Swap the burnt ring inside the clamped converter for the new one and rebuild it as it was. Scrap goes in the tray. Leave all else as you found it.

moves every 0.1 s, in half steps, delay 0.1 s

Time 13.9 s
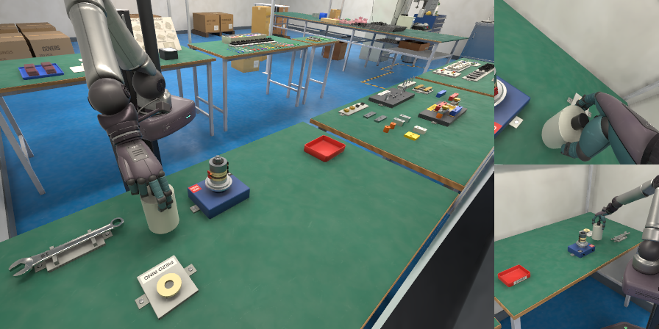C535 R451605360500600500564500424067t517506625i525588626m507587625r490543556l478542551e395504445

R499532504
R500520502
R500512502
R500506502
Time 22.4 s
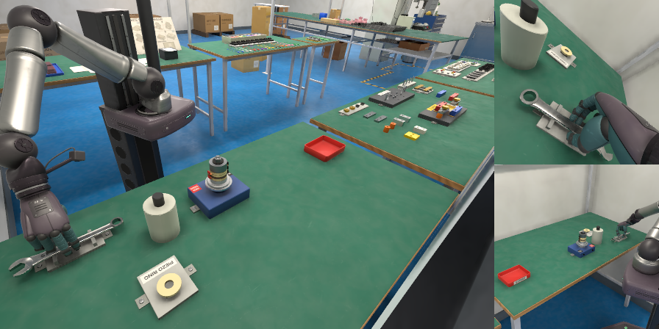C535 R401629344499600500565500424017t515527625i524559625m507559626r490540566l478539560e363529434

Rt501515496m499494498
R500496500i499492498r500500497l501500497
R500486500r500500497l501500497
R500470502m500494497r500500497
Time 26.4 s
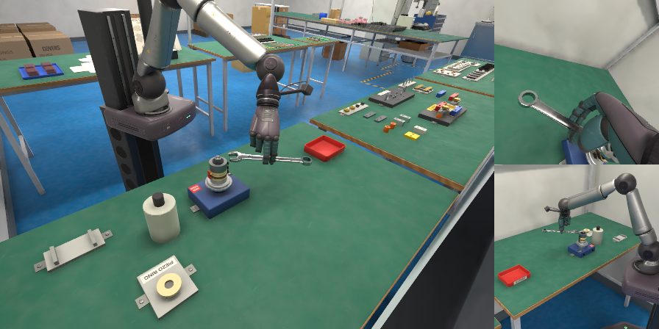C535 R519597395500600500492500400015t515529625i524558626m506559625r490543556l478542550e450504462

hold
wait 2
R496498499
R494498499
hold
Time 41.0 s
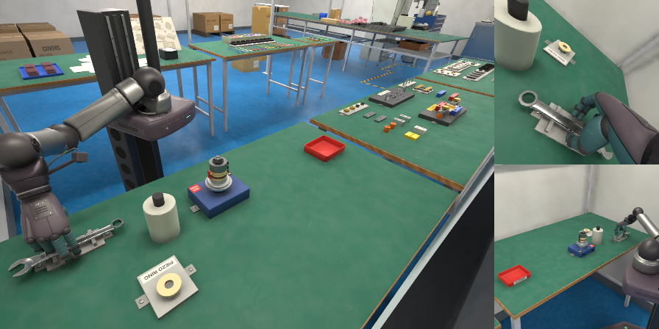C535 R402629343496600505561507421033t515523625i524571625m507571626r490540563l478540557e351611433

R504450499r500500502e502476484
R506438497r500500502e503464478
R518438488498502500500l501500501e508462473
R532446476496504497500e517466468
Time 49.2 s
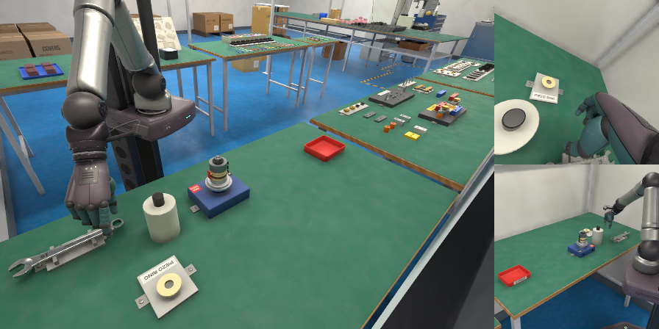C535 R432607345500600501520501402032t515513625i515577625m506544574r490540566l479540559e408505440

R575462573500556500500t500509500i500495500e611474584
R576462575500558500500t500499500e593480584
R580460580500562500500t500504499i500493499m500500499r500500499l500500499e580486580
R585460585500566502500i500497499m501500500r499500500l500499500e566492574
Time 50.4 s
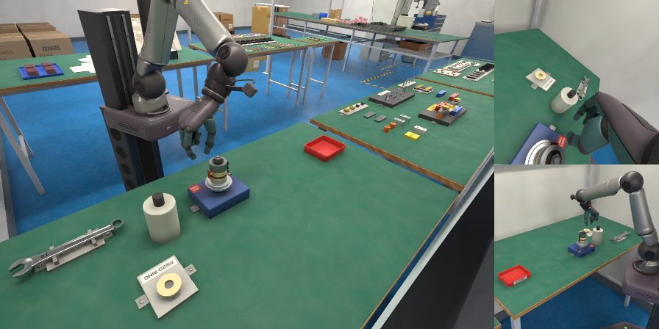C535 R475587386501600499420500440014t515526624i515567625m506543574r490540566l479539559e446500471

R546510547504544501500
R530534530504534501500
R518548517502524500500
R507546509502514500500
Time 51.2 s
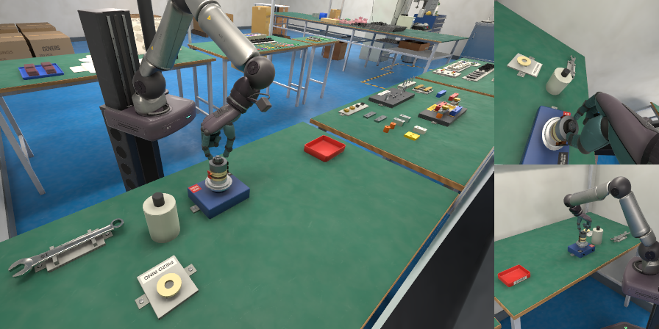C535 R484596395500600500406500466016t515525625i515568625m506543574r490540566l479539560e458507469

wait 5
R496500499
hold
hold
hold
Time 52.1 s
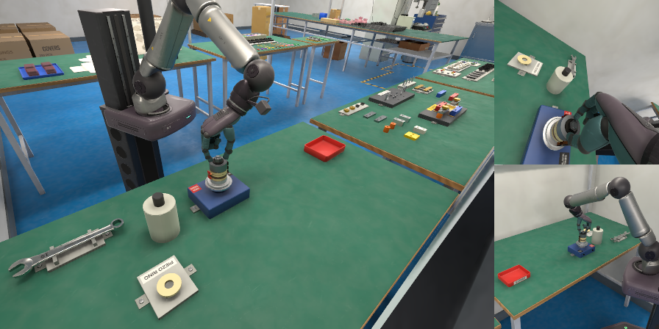C535 R484597395500600500406500466016t515525625i515568625m506543574r490540566l479539560e459507469

Rt500503500i500499500
R498500500498502500500t500507500i500495500
hold
Rt500506500i500495500
R498498500500494500500t500501500i500495500
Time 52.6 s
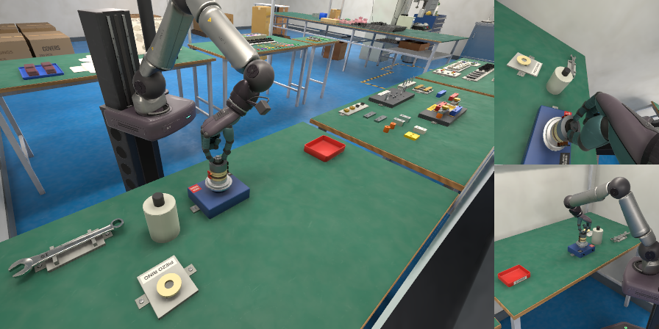C535 R484597395500600500406500466009t515530625i515564625m506543574r490540566l479539560e459507469

R496498499500474500500i501495500
R496500499500448500500t500503499i500498500
R498500500500414500500t501510497i501494498r500500499l500500499
R498500500500386500500t501517495i502488496m500500497r500500497l500500497
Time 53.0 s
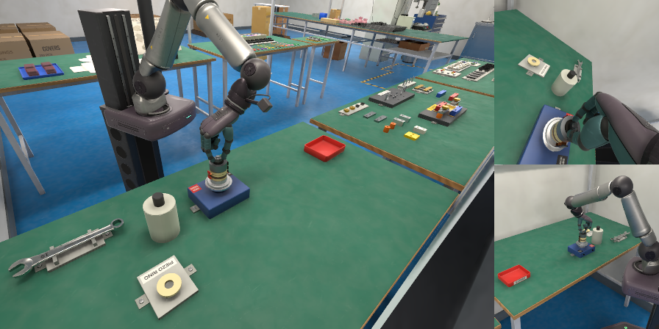C535 R484597394500600500414500450008t516530625i515562626m506543574r490540566l479539560e456506471

R498498502500368500500t500520493i503483493l501500497
R498498502498364498500i503484494m500500497r500500497
R498498502498374498500m500500497r500500497l501501498
R496498501498386498500m500500497l500500498
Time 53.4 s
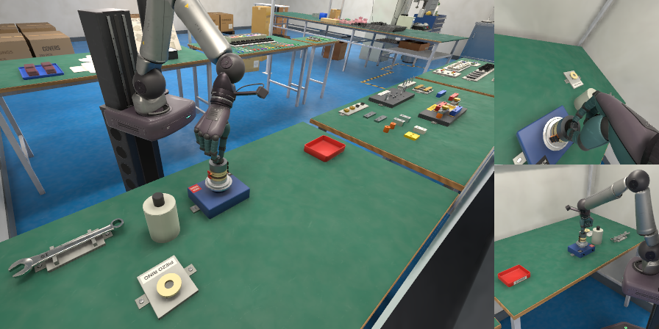C535 R484597394500600501471501404005t517532624i516561625m506544571r490540563l479539557e441497476

R498498502498398500500t499518494m500500497r500500497l500500498
R496498499498414500500i502483494m500500497r500500497l500500498
R496498499500428500500
R496498499500438498500m500500497r500501497l500501498
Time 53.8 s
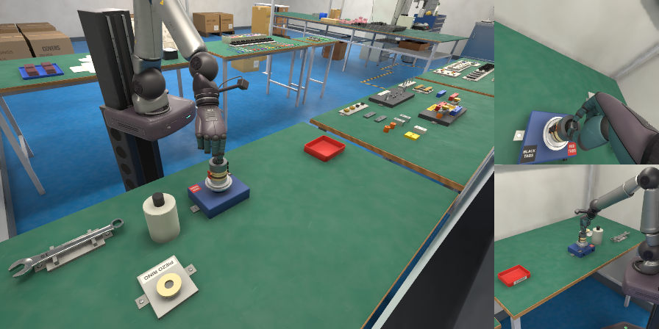C535 R484597395500600500529500404005t516533624i515562625m506544567r490540559l479540554e429494476

R494498497500442498500
R494498497500442498500m500500497l500501498
R496498497500440500500
R496498497500440500500m500501498r499501499l500501499
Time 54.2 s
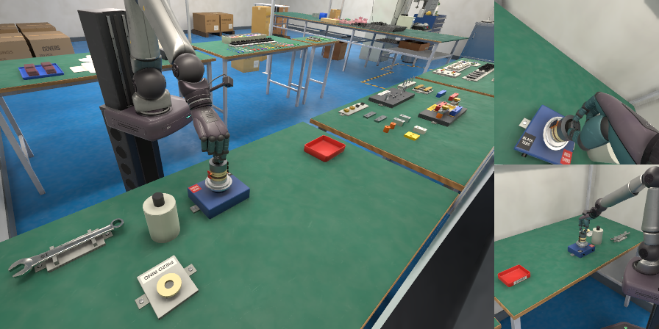C535 R484597395500600500561500421005t516533624i515562625m506544564r490541557l478541552e422493472

R496498497500440498500e445510442
R496498497502436498500
R496498497502416498500r500502499
R498498498502390498500
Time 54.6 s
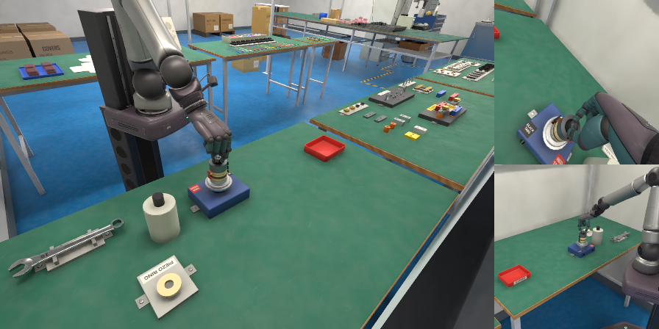C535 R484597395499600500583501444005t516533624i515562625m506545563r490542556l478542551e413495463

R498498498503370496500
R496496497503362496500
R496496497502360498500
R496496497502360498500
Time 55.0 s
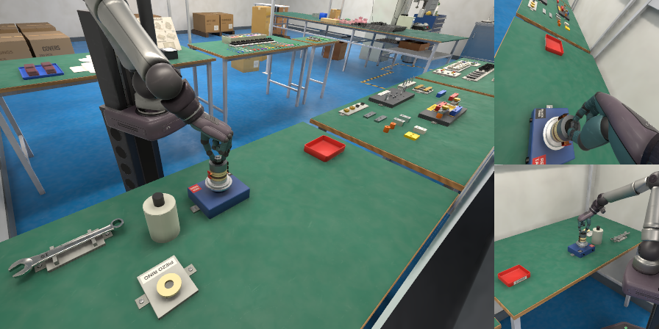C535 R484597395499600500598501520005t516533624i515562625m506545563r490543556l478542551e403503444

R498498498502360500500
R498498498502360500500
R498498498502360502500
R498498498502362502500
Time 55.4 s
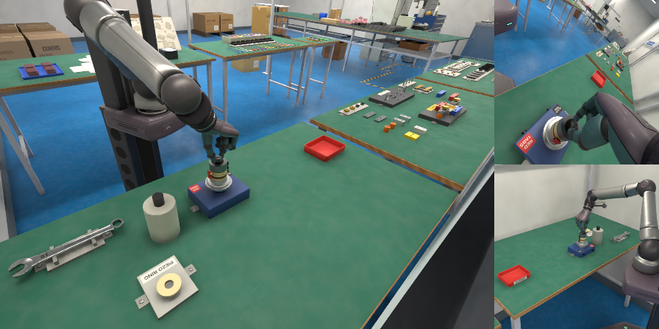C535 R484597395500600499552501586005t516533624i515562625m506545563r490543556l478542551e407517425

R498498500502382502500
R498496500502410502500t499516495
R498496500502444502500
hold
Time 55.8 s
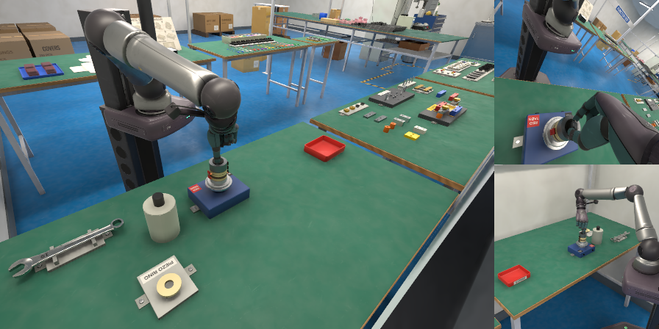C535 R484597395500600499489501599005t515533624i515562625m506545563r490543556l478542551e419527417

hold
hold
hold
Rt500512496i502486495
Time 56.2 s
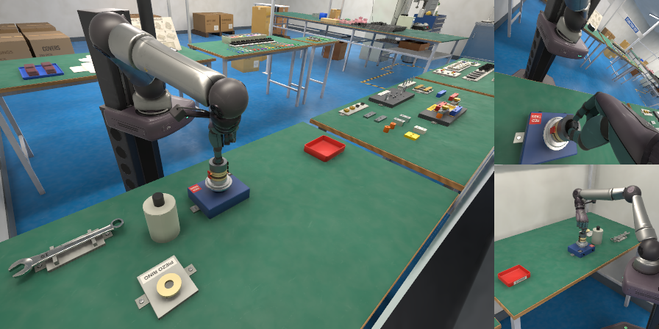C535 R484597394500600500481500598005t515533624i515562625m506545563r490543556l478542551e422528416

R498498500500502500500t500504499i501495499
Rt500499500i500501500
R498498500500508500500t500497500i500503500
R500498502500528500500t500495500i500504500
R498498502500556500500t500493500i500506500m500499505r500498504l500498504
R498498502500592500500t500495500i500504500m500499504l500499503
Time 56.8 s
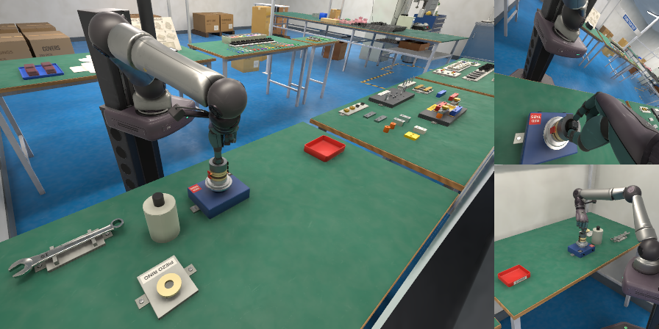C535 R484597394500600500486500599010t515530624i515565626m506545563r490543556l478542551e421528416

R498498502500622500500i500501500m500500506r500498507l501498506
R498498502500640498500m500500506r500500504l501500503
R498498502502648498500m500500506r500500502l500500503
R498496502500650498500m500499504r500500502l500500502
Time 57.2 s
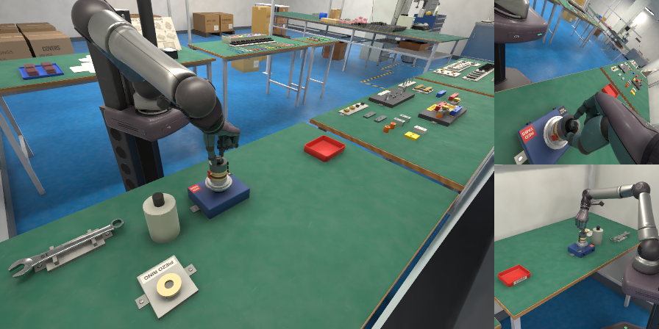C535 R484597394499600499547501588016t515525624i515569626m506544569r490541562l479540556e410520422

R498498502500650498500m500500502r500500502
R498498502500650498500m500500502r500500502
R496500501500648498500r500500502l501500501
R496500501498632498500
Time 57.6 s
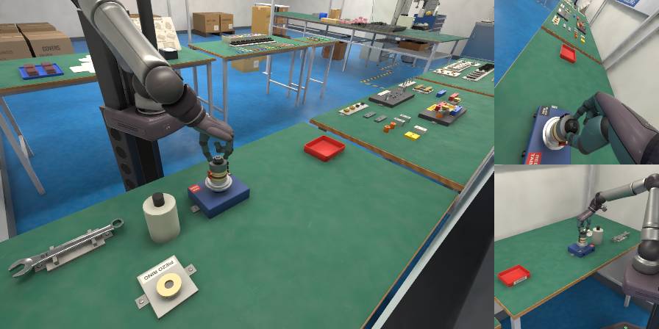C535 R484597394499600501598501520016t515525624i515569626m506543573r490541564l478540558e403505441

R496500501498612500500r500499501
R498498502498598500500
R500496500498584500500
R500496502498572500500
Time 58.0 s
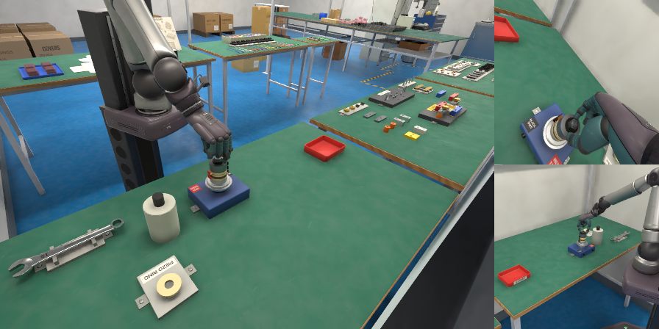C535 R483598394499600501587501451016t515525624i515569626m506543574r490540566l479540559e411496460

R500496502498564498500
R500496502498560498500
R500498502500558500500
R500496500500562500500
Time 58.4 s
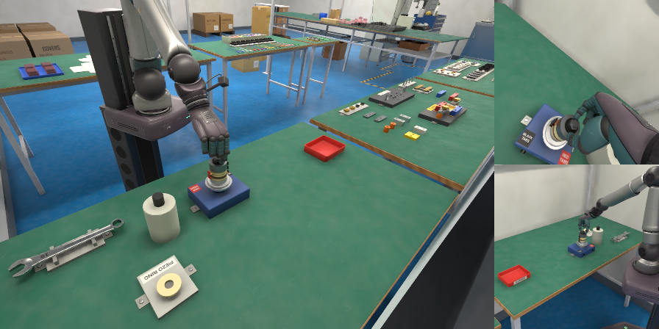C535 R483598395500600501561500420016t515525624i515569626m506543574r490540566l479540559e420493471

R500498500500568500500
R498498498498572500500
R498498498498574500500
R498498498498590500500
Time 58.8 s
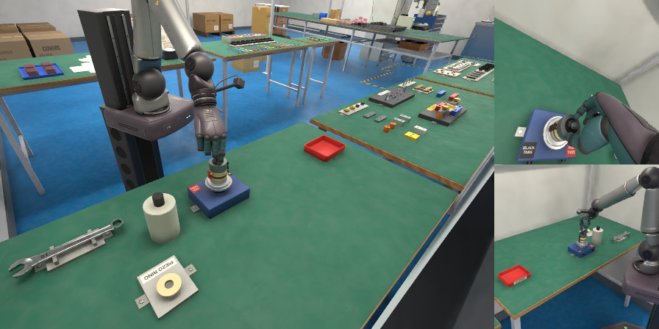C535 R484597395500600501532501405016t515525624i515569626m506543574r490540566l479540559e428494476

R500498500500614500500e577522497
R500498500500636500500
R500498500500646502500
R500500502500650502500
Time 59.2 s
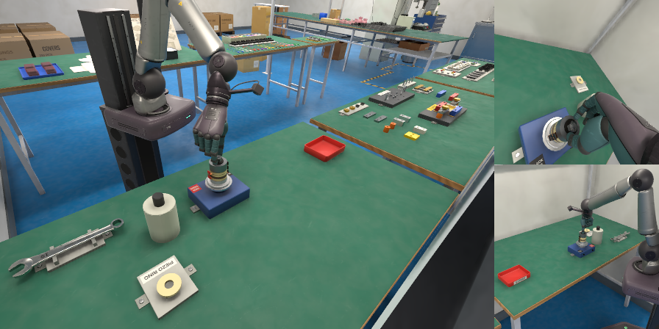C535 R484597394501600500466501406016t515525624i515569626m506543574r490540566l479540559e440497476

R499502504500650500500
R499502504502650500500
R500502502502650498500
R500502502504632499500e557568423
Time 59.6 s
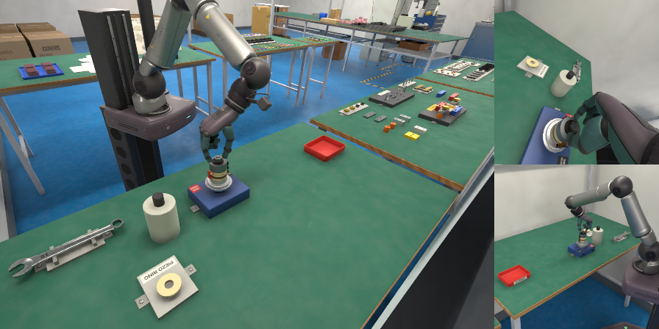C535 R483597394500600498406500467016t515525624i515569626m506543574r490540566l479540559e459507470

R500502502504606499500
R498502502504570499500
hold
hold
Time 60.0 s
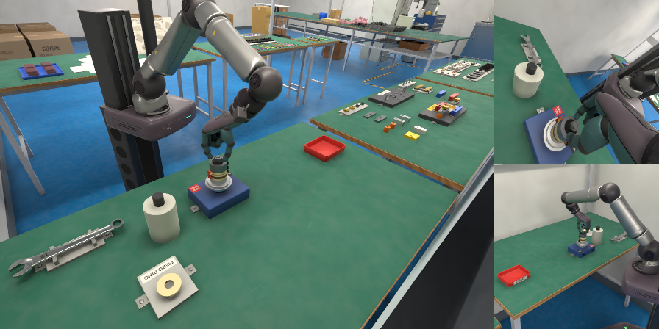C535 R484597394499600499405500532016t515525624i515569626m506543574r490540566l479540559e467517460

hold
hold
R498500500500508500500t500505500i500494500
R498498500500516500500
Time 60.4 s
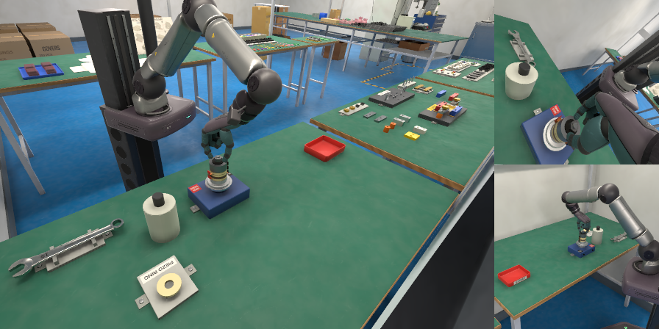C535 R484597395500600500407500538016t515525624i515569626m506543574r490540566l479540559e467518458

Rt500505500i500493500
R498500500500504500500t500504500i500493500
R500500502500476500500t500504500i500493500
R500500502500446500500t501503499i501494498
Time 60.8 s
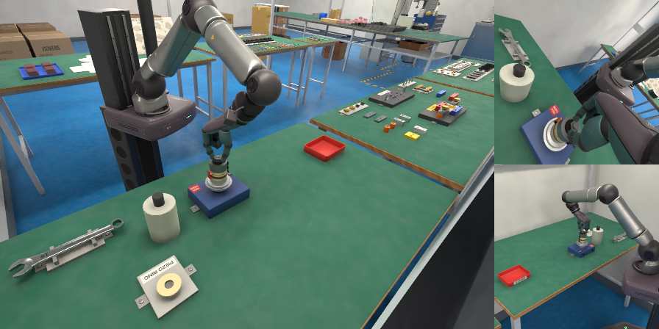C535 R484597394499600500410500544008t515530624i515562626m506543574r490540566l479540559e467518457

R500500502500408500500t501509497i502489495m500500497r500501498l500500499
R498500500500378498500t501515495i503483493r500500497l500500497
R498498500500360500500t501516494i503482493m500500497
R498496500498352500500t501516495m500500497r500500497
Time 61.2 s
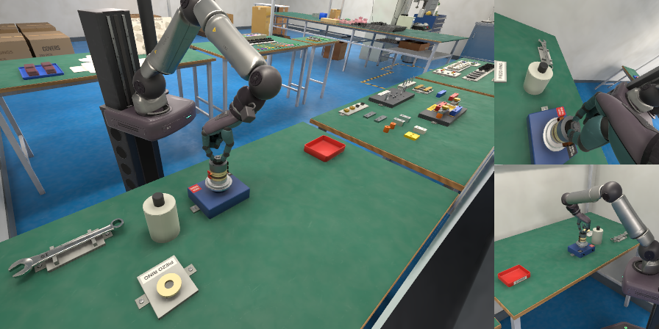C535 R484597394500600500400500501006t516531624i515560625m506544572r490540564l479540558e464513464

R498496502498350500500m500500497r500500497l501501498e396428554
R498496502498348500500t500517495m500500497l501501498
R498498502498348500500m500500497r500500497l500501498
R498498502498352500500
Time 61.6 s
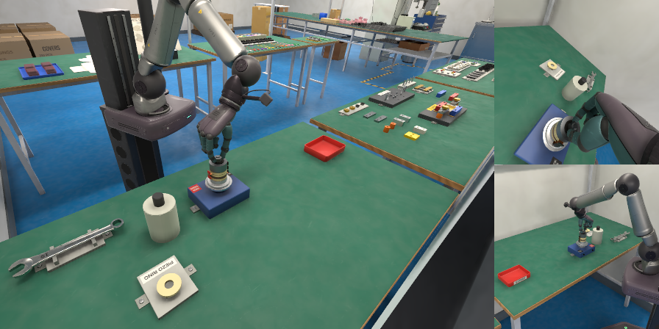C535 R484597394501600500435501424006t516531624i516559625m507544569r490540561l479540555e448501475

R497496504498372500500i503484494m500500497r500501497l500500498
R497496504498396500500
R497498504498412500500i503483494m500500497l500501498
R496498501498420500500r499501499
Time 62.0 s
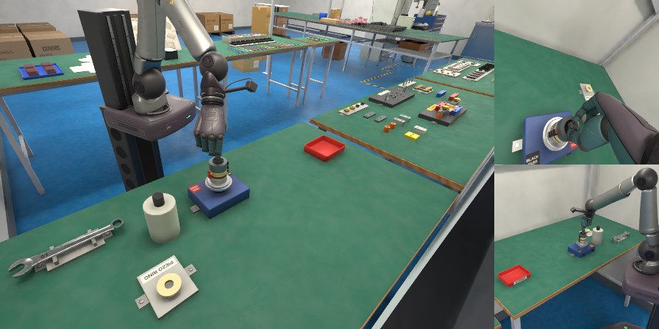C535 R484597394500600501507501400006t516532624i516561626m507544566r490541558l479541553e432494477

R496498499500428500500
R494498499500434498500t500514495i503481493m500501498r499501499l500500499
R494498499500438498500
R494498499498440498500
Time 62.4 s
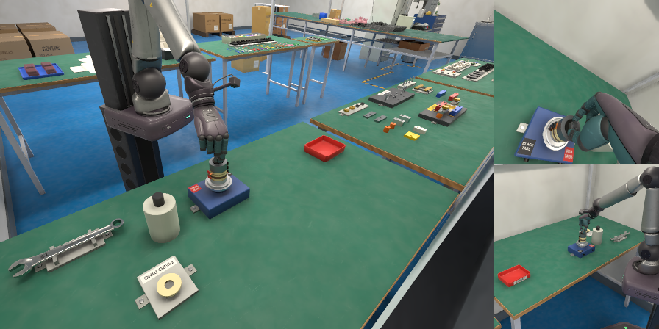C535 R484597395500600501545501411005t516532624i516561626m507544564r490542557l478542552e424493473

R496498499498436500500
R496498499500428500500
R496498499500420498500e440518427
R496496497502416498500
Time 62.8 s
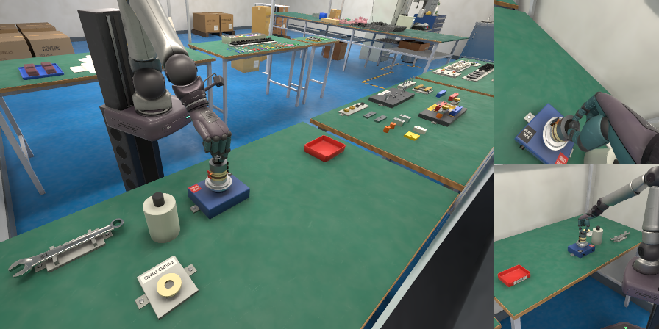C535 R484597395499600500578501437006t516533624i516561626m507545562r490542556l478542551e416494466

R496496499502398498500
R496496499502376498500t498514495r500501499
R496496497503360496500
R496496497501352496500
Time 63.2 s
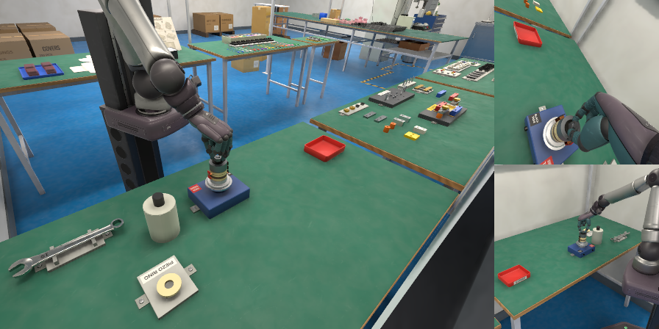C535 R484597395499600500599502490006t516532624i516561626m507545562r490542556l478542551e407499451

R496496497500352498500
R496496497500352500500
R496498497502372500500
R497498495502400500500
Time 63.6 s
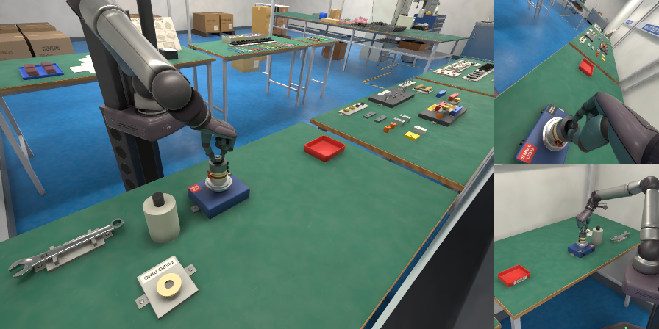C535 R484597395500600500572500569006t515532624i516560626m507545562r490543556l478542551e407513429

R496496497502438500500
hold
hold
hold
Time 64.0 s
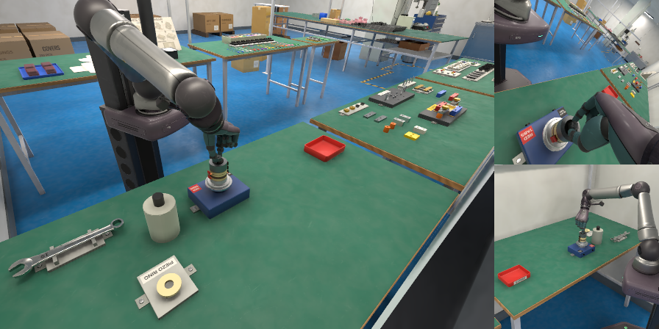C535 R484597395500600501536499593006t515532624i516561626m507545562r490543556l478542551e413521421

hold
Rt500509497i502488496
Rt500502500i500498500
Rt500498500i500502500
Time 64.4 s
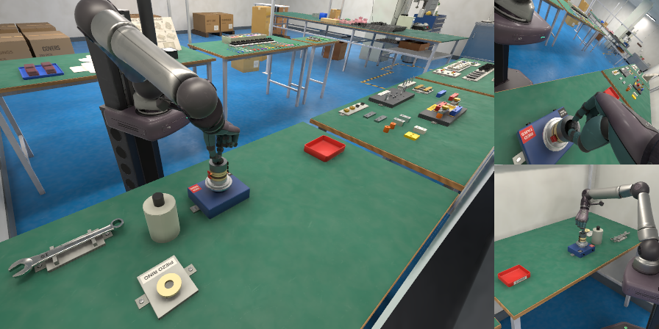C535 R484597395500600501533499594006t515532624i516561626m507545562r490543556l478542551e413521421

R498498498498506500500t500496500i500503500
R498498500498526500500t500493500i500507499m500500502r500499501l500499501
R498498502500554500500t500495500i499506499r500499502
R498498502500588500500i499504499m500499508r500500505l501498505
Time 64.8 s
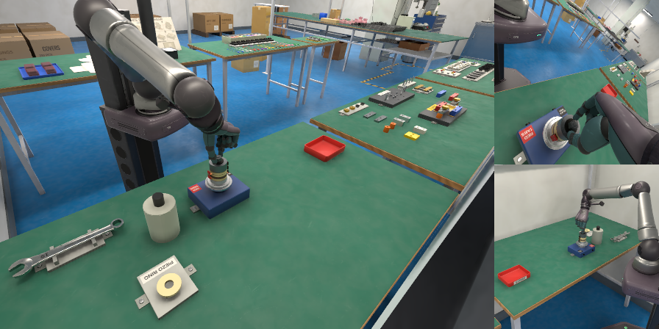C535 R484597394500600500541500591014t515527624i516567626m507545563r490542556l478541551e413521422

R498498502500616500500t500500501i499501500m500498508r500499504l501499504
R498498502500634500500t500500501i500499500m500499508r500499507
R498498502500642500500m500500502l501499503
R498500502500644500500m499500502r500499505
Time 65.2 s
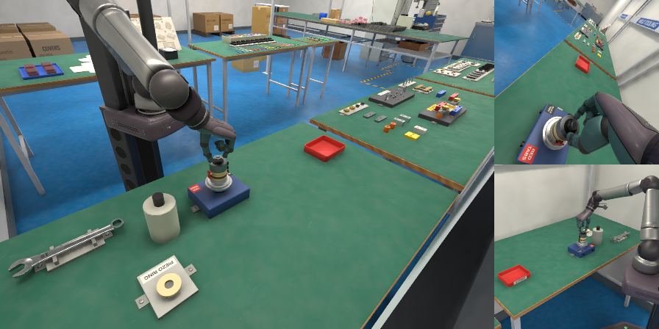C535 R484597394499600501589500546016t515526625i515569625m507543572r490541563l478540555e405511433

R498500502498642498500m499500502r500500502l501499503
R496498501498628498500r500500501
R496498501498610500500
R498498502498596500500l500501501
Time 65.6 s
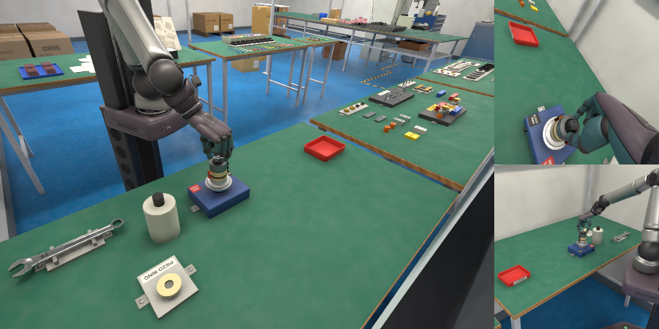C535 R484597395500600501597501476016t515526625i515569625m506543574r490540566l479538559e408498454

R500498500498582500500
R500496500498572498500
R500496502498564498500
R500496502498560500500
